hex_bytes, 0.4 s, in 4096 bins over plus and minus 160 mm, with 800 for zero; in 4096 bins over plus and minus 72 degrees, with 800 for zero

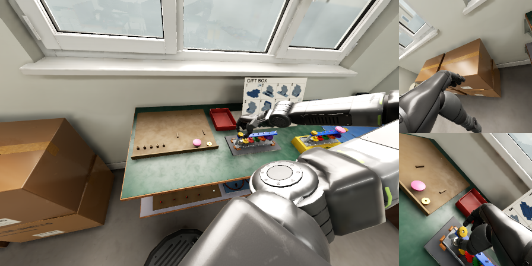R 252 454 442, 1 100 0, -46 0 89, 17, tips 15 24 125, 15 69 126, 6 43 74, -10 41 64, -22 39 59. L -447 311 16, 0 100 0, 71 0 -70, 96, tips 15 12 123, 21 -106 124, 4 -106 125, -13 -107 122, -28 -104 102. Base. Head -46 41. Camera 559, 7 73 68, 99 -10 0

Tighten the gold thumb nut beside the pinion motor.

7F180B7FF8017FB6A3D228008008008008008008008008008007F380B8008008007FE7FC802800800800000800800800800800800800800800800800800800800800800800800800800
